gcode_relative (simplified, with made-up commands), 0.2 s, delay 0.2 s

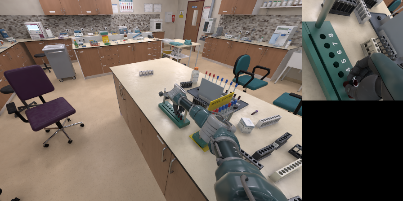R 637 -535 60, -12 3 -99, 50 -86 -8, 6, tips 15 39 124, 22 59 123, 4 60 121, -12 68 122, -28 70 109. Base. Head -29 35. Camera 132 -48 654, 71 -39 -58, -48 -88 0

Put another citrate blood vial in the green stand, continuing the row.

G91 G1 X-0.3 Y0.2 Z0.3 A0.0 B0.0 C0.0 S0.0
